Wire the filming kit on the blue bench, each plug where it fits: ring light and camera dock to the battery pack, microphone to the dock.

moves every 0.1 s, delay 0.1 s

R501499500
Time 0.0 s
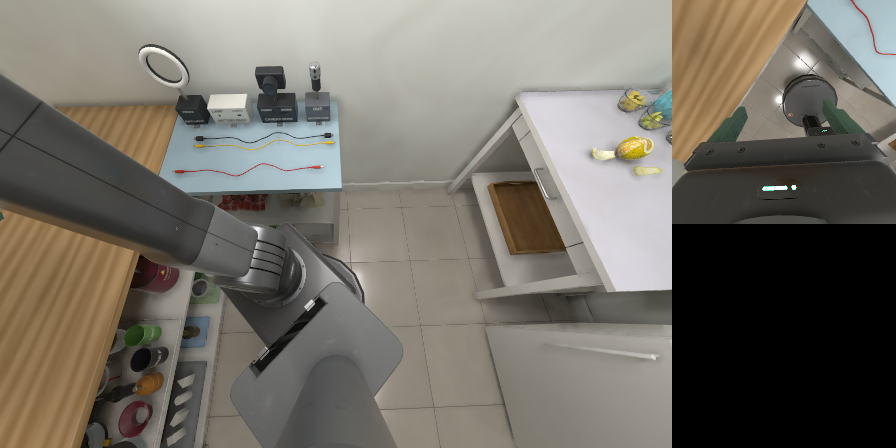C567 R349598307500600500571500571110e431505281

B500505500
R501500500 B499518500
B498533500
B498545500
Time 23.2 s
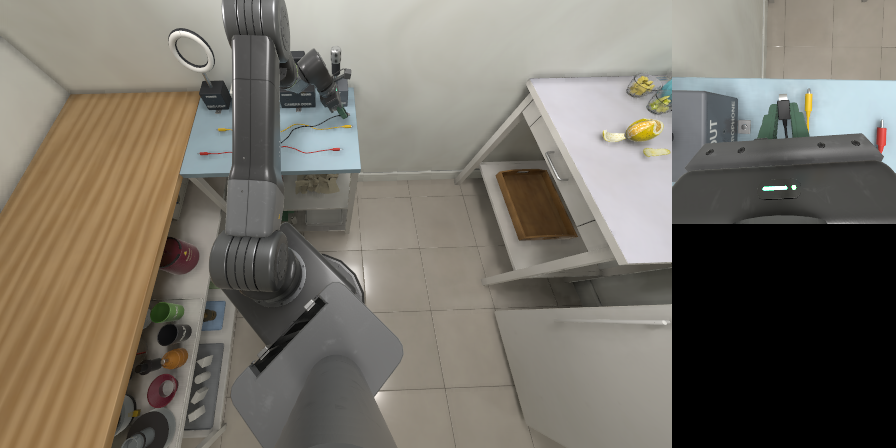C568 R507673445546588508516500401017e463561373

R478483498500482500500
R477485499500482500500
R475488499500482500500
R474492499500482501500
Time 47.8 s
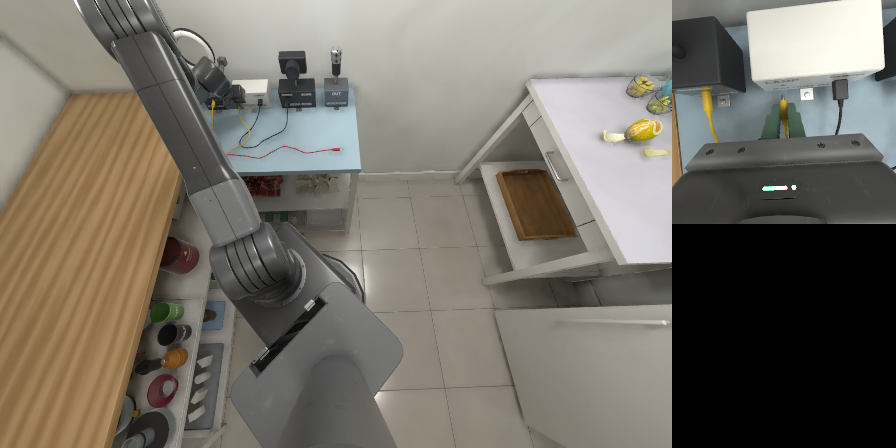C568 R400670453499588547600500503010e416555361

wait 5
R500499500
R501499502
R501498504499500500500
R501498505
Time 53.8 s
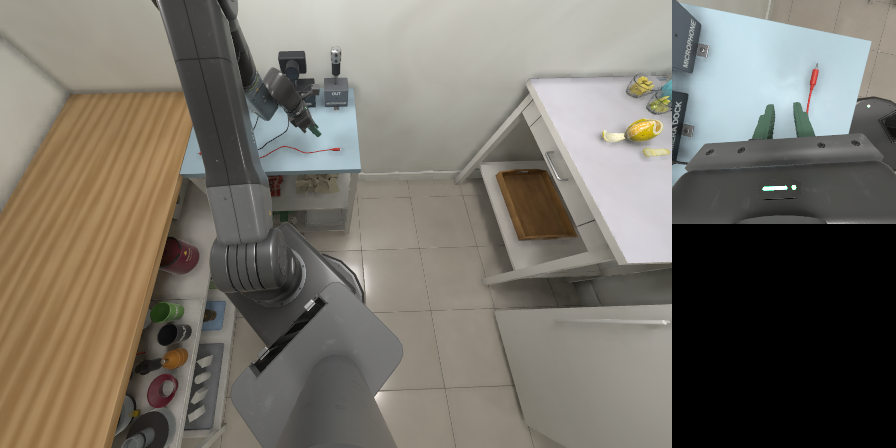C568 R484666414545588513529500404026e451538358

R532500482500515500500
R524500486500511499500
R515500491500507499500
R508499494500504500500
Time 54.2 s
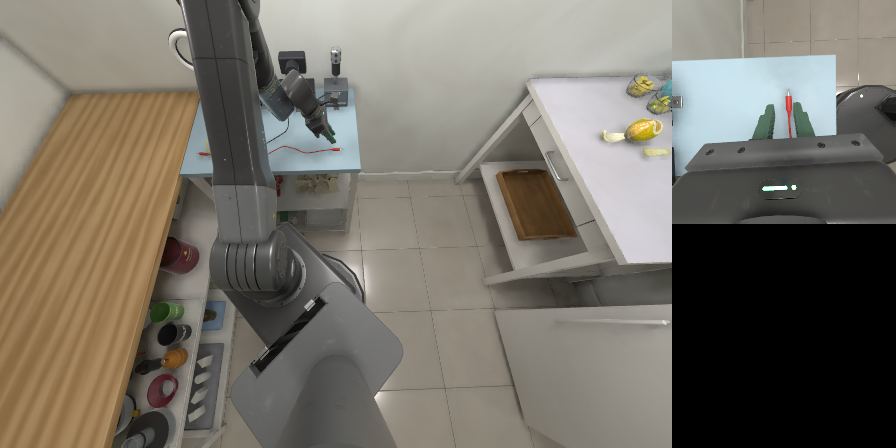C568 R497667407547588504507500400026e458538358

R503499497500502500500
hold
hold
hold
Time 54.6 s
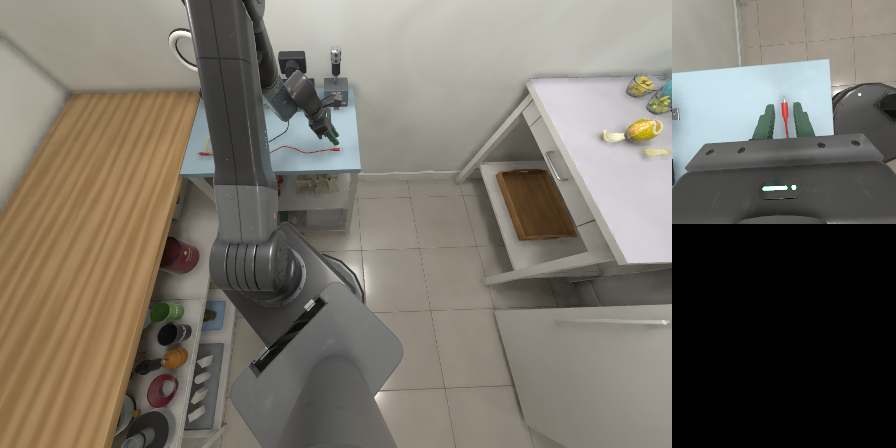C568 R500667406547588502503500400026e459538358

hold
R500511499
R499522499
R499525499
R499522499
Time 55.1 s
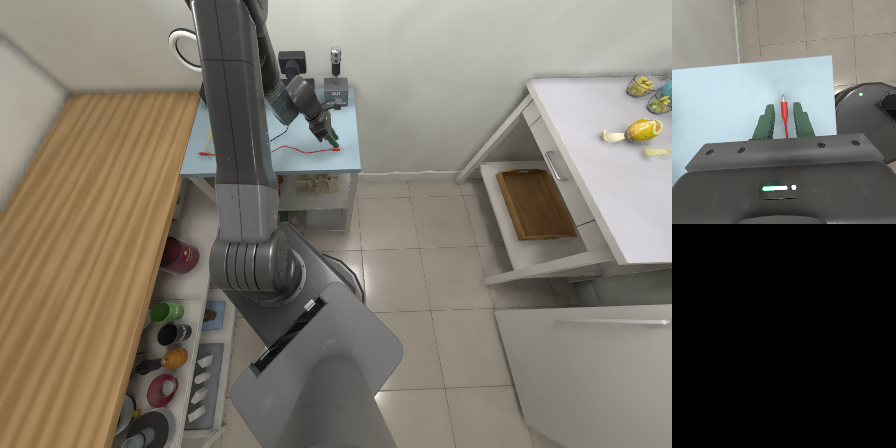C568 R499672406547588501503500400026e460541361

R500515498
R500508499
R500503499
R500501499
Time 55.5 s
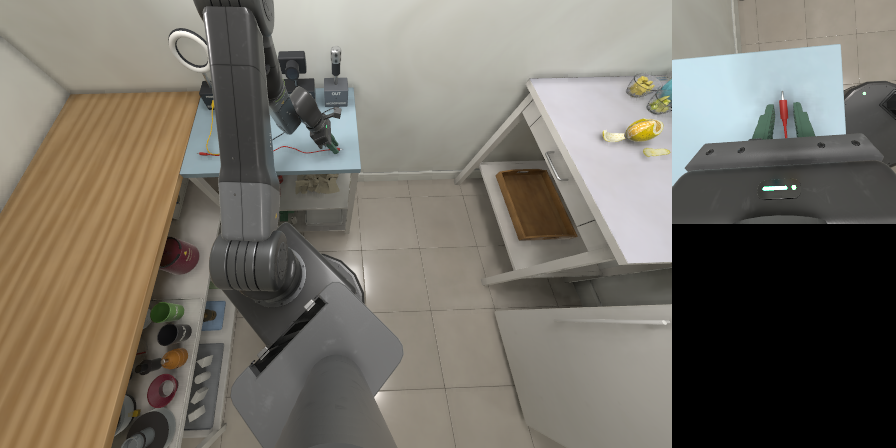C568 R499679405547588501503500400026e460546365

hold
R500499499500500500474
hold
hold
hold
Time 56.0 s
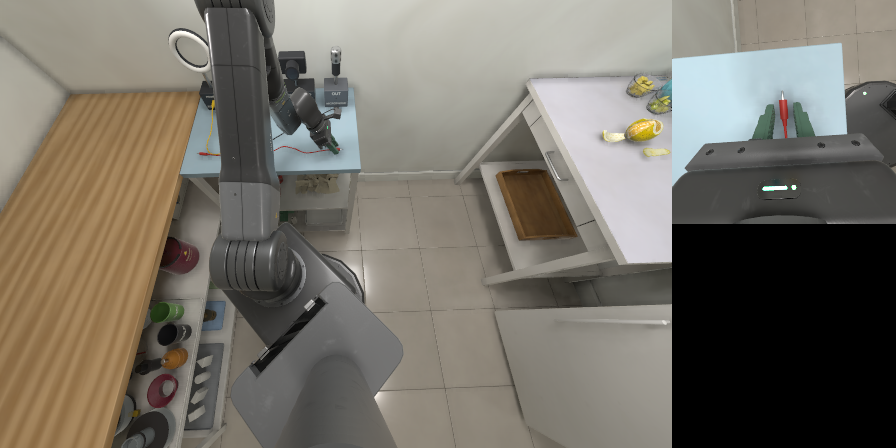C568 R499680406547588501503500400026e460547365

hold
hold
hold
hold
R500492500500495500500
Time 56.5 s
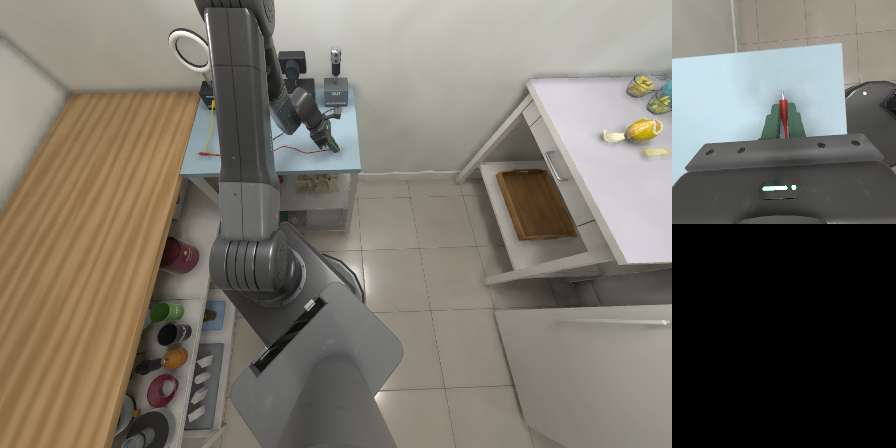C568 R499680406547588501503500400010e460547365

R500485502500489500500
R500484506500485500500
R501487512501483500500
R501491515501482500500
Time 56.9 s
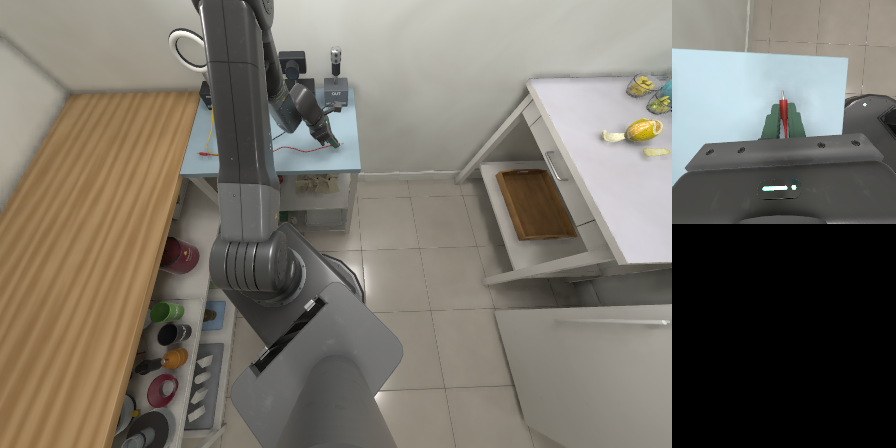C568 R499674408546588510521500402010e461543362

R501493517500482500500
R501494519500482500500
R501495519500482500500
R500495518500482500500
